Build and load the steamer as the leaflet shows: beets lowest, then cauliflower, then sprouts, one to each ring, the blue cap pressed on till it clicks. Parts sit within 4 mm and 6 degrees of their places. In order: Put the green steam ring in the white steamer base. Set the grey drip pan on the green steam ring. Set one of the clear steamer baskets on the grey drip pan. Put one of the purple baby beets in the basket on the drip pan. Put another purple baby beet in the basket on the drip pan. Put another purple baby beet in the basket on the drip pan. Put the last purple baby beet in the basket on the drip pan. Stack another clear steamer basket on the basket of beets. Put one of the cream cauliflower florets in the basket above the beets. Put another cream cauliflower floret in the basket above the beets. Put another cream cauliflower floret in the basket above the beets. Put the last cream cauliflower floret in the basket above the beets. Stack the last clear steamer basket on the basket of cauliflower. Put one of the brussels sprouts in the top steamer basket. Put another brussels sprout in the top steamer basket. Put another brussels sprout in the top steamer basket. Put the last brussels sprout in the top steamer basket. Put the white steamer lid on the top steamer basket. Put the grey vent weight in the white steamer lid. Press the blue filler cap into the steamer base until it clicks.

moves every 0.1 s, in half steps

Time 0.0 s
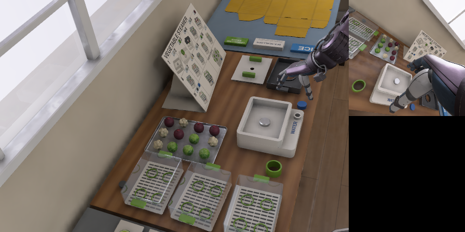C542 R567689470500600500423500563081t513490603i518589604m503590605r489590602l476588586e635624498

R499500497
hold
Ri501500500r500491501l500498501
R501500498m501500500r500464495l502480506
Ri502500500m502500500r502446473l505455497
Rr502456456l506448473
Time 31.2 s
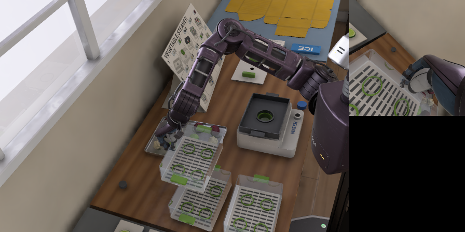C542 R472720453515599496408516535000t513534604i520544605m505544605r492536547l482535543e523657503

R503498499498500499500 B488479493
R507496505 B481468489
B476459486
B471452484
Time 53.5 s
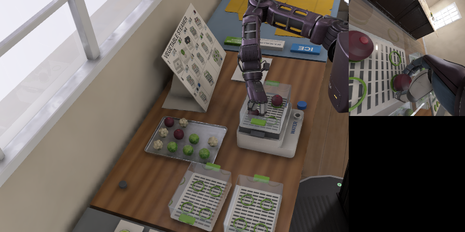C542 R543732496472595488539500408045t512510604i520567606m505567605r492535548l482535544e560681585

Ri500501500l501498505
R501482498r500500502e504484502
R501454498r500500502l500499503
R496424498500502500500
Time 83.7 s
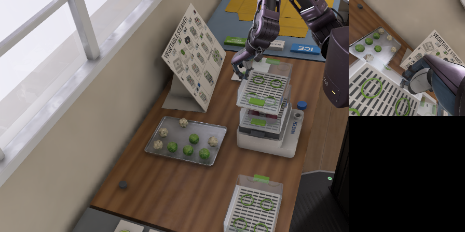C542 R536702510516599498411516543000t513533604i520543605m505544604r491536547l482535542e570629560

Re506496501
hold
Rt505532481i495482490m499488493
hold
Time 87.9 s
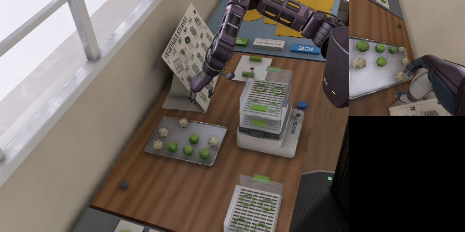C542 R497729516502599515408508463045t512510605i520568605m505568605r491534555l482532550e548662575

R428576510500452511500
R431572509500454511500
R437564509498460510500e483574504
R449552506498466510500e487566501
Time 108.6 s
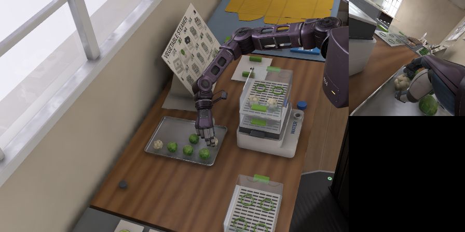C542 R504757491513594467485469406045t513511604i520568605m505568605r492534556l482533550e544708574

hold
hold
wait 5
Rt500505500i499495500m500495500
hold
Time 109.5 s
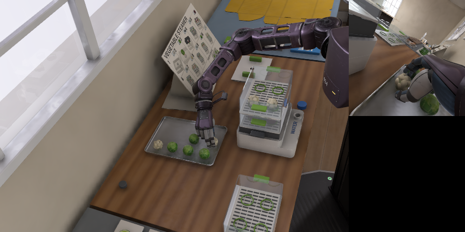C542 R504757491512594467485469406041t513513604i520566605m505566605r492534556l482533550e544708574

Rt500505500m500495500
Rt500504500i500496500m500495500
Rt500499500m500495500
Rt500501500i500501500m500499500
Rt500506499i500499500m500499499r500500499l500500499
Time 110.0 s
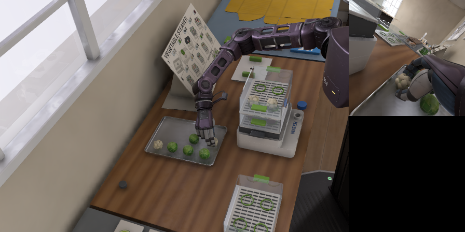C542 R504757491512594467485469406036t513514604i520562605m505561605r492534556l482533550e544708574

Rt501512498i500497500m500498499r500500497l500500498
Rt501513498i500495500m500495499
Ri499494499m500493498l501500498
Ri499493499r500500498l501501498
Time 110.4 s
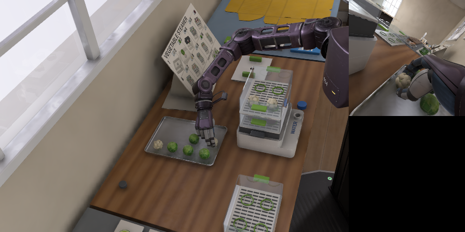C542 R504757491512594467485469406033t513517604i520563605m505562605r492534553l482533548e544708574

Rt500511498m500493498r500500498
Rr500500498l500500498
R503484499r500500498l500500498
R503456499
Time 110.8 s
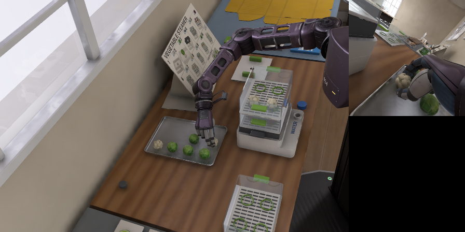C542 R504756491513594467485469406032t512517604i520562605m505561605r492534551l482534546e544708575

R503426499t501512498r500500498l500500498e498454514
R503406499e496438514
R503394499
R507390499t502512498r500501499l500501499
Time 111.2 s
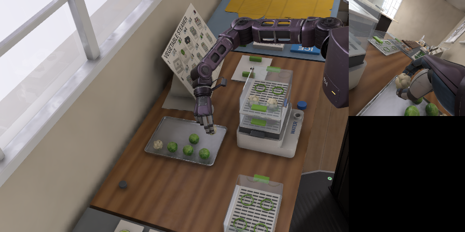C542 R504738491512594467485469406032t512517604i520562605m505561605r492534549l482534544e543697577

R514392502500496500500
R524394506500494500500e507446514
R537400510500490500500e512446518
R553408514500486500500t501512498r500501499e517454525
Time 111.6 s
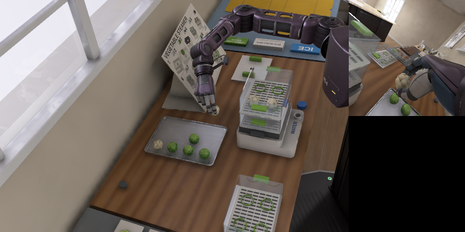C542 R509717493513594468488469406032t513517604i520562605m505561605r492535548l482535543e545685580

R566416518500482500500e522460529
R575420522500480500500
R584430524500478500500
R589442526501476498500
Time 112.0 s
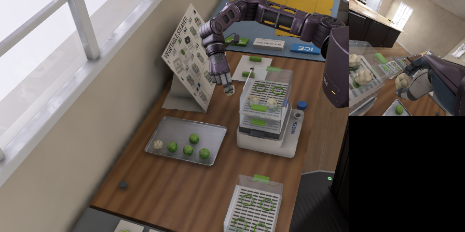C542 R521702497516594469499469405032t513517604i520562605m505561605r492535547l482535543e550678587

R595456528501474498500
R598470530500472500500e529492534
R601490529498472499500e530502537
R603512530501470498500e528512536
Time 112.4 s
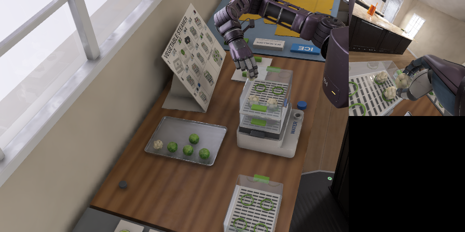C542 R543694505522594473519469407032t513517604i520562605m505561605r492535547l482535543e556677594

R598534530501472498500e527520534
R589552526501474498500e525530533
R572564521499480497500e523532527
R545566511499488497500
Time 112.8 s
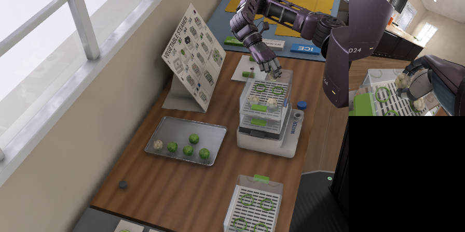C542 R561704511527594478534469411032t513517604i520562605m505561605r492535547l482535543e561682601

R523552503500494500500
R509526500
hold
hold
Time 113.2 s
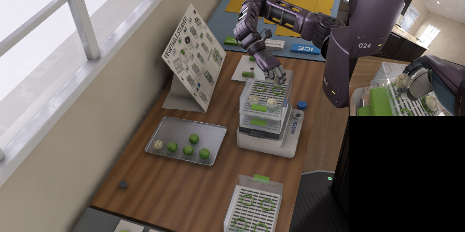C542 R564710512527594478537469412032t513517604i520562605m505561605r492535547l482535543e562685602

R501512498
R501526498
R501528498
R503524497
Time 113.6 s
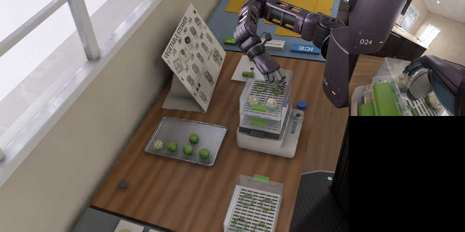C542 R564714512527594478537469412032t513517604i520562605m505561605r492535547l482535543e562687602

R503514497
hold
hold
Rt500509498i500496499m500496499
Rt500503500i500499500m500499500
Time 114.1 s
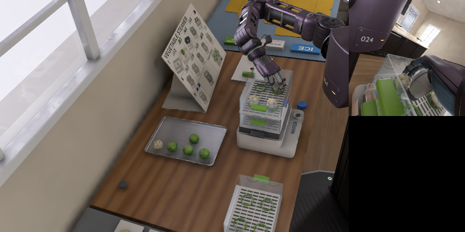C542 R564716511527594478537469412032t513517604i520562605m505561605r492535547l482535543e562687602

Rt500499500i500501500m500501500
Rt500497500i500503500m500503500
Rt500495500i500505500m500505500
Rt500494500i500506500m500506500r500500501l500500502
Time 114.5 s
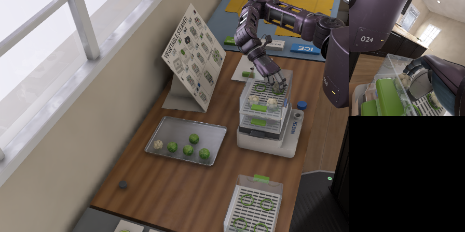C542 R564716511527594478537469412038t513514604i520565605m505564605r492535547l482535543e562687602

Rt500496500i500503500m500504500r500499505l500499503
R501498498t500499500r500500504l500499505
R501494498r500499503
R501474498r500500502
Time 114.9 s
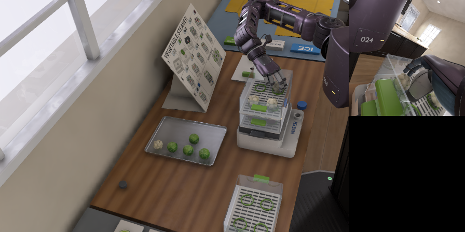C542 R564715512527594478537469412045t513510604i520568605m505568605r492535552l482533548e562687602

R500448500l500500501
R494426508500506500500r500500502l500500501e512468507
R486418522499518502500e531464520
R472428544500532504500r500500502
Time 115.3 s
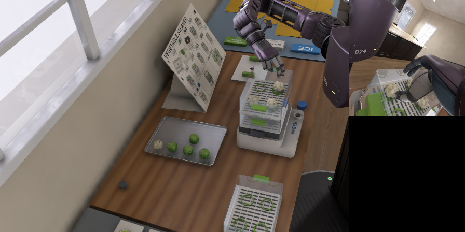C542 R562702514525594477532469410045t513511604i520568605m505568605r492534554l482533549e564681604

R461440564501544507500r500499502l501499501
R455452572501550507500
R455456572503550508500
R453456571503552508500
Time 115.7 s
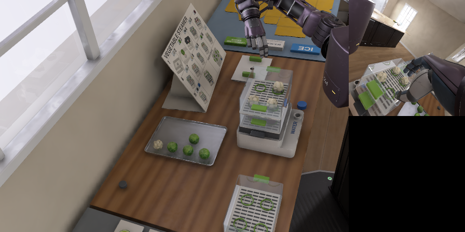C542 R552690530510595471498471404045t513511604i520568605m505568605r492534556l482533550e579681613

R454456569503550508500
R461460559503544508500
R469470545504534506500
R481484524503520503500
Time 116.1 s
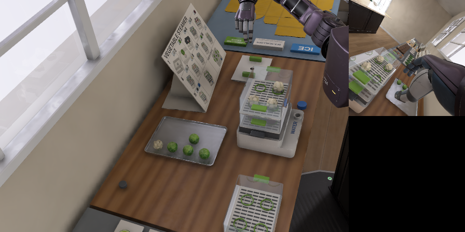C542 R544683542497596471471472408045t513511604i520568605m505568605r492534556l482533550e587682617

R492494508
hold
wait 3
R502502496
R500502496
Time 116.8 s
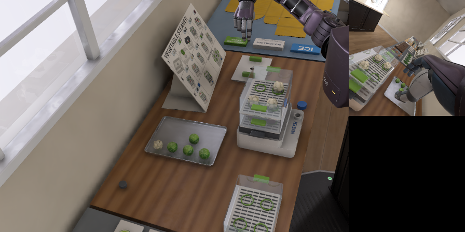C542 R543683542496596472471472409045t513511604i520568605m505568605r492534556l482533550e587682617

hold
hold
hold
B501502500
B502506500
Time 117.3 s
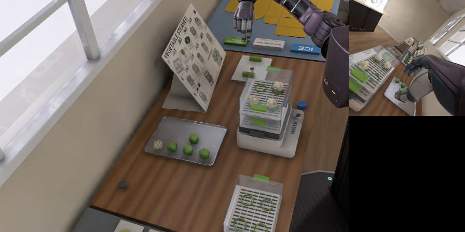C542 R543683542496596472471472409045t513511604i520568605m505568605r492534556l482533550e587682617

B504513500
B507521499
B510529499
B512535499
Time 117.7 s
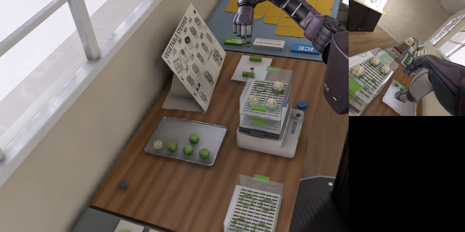C542 R541683532496596472470472409045t513511604i520568605m505568605r492534556l482533550e586682609

B514542499
R500500496 B515547499
B517552499
B518557499
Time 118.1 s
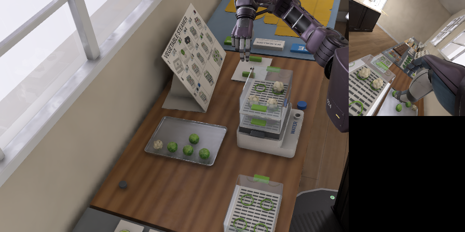C542 R538683511496596472470472409045t513511604i520568605m505568605r492534556l482533550e582682589

B520562499
B521565499
B522566499
B523568498
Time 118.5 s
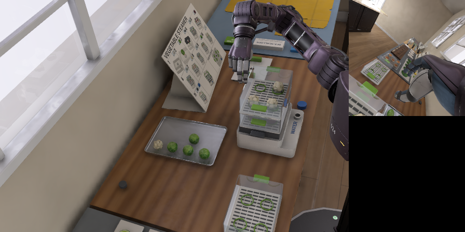C542 R532683482496596472470472409045t513511604i520568605m505568605r492534556l482533550e578682561

B524570498
B523570499
B523570499
B522567499
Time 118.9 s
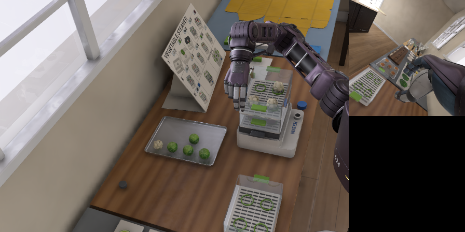C542 R527683452496596472470472409045t513511604i520568605m505568605r492534556l482533550e572682531

B522566498
B521564498
B520560499
B518554499
